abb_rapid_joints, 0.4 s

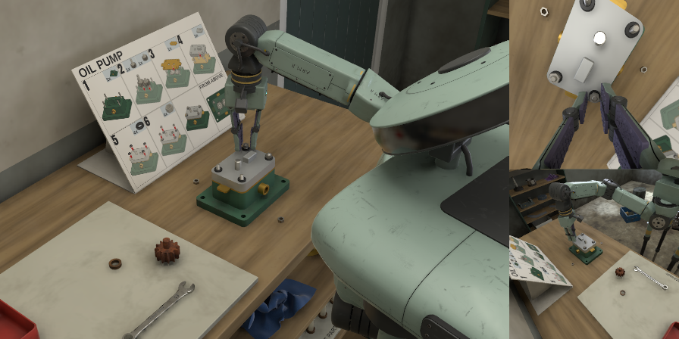R joints 65 109 -75 85 -72 106 -105, 726 -171 111, 0 0 -100, 76 65 0, 19. Torso joints 581. Base. Camera -154 598 848, 61 -55 -57, -67 -75 1
MoveAbsJ [64.5,109.0,-74.6,84.9,-71.6,106.1,-104.9], vmax, fine, tool0;
g_MoveTo 19.0;
Set_torso [581.3];
Set_base [0.0,0.0,0.0];

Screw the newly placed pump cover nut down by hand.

MoveAbsJ [64.3,108.3,-73.9,84.9,-72.3,106.8,-114.3], vmax, fine, tool0;
Set_base [-0.1,0.0,0.0];
